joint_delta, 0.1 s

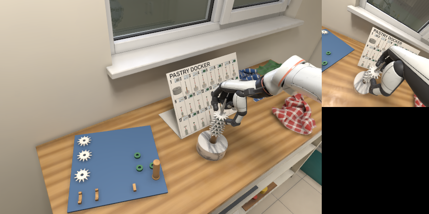R joints 35 15 98 27 55 -73, 626 -231 199, 1 16 -99, 100 6 2, 33, tips 20 29 161, 22 105 163, 9 62 106, -14 58 92, -31 55 84. Torso joints 453. Base. Camera 165 193 725, 71 -28 -65, -33 -94 4

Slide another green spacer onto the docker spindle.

R500500499499501500501t502499500i500500500m500500500r500499502l501501499 B500500500
